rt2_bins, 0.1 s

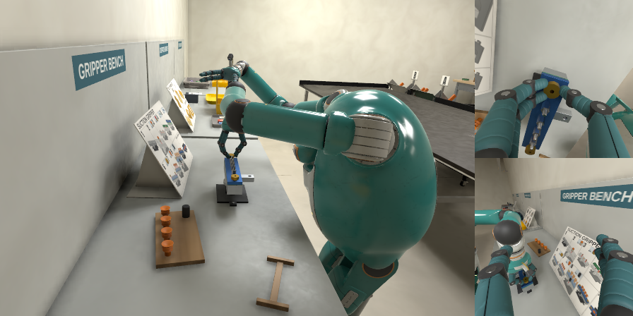R 523 -285 379, 24 96 -13, 97 -24 3, 126, tips 0 -75 146, 12 74 147, -12 74 147. L 426 -132 125, 1 5 -100, -87 -50 -3, 17, tips 0 16 145, 12 -17 146, -12 -17 147. Base. Camera 222 1000 536, 15 -93 -35, -98 -18 5

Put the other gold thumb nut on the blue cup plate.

0 128 128 128 128 128 128 0 128 128 128 128 128 128 128 128 128 128 128 128 129 130 89 252 128 128 128 128 128 128 128 128 128 128 128 128
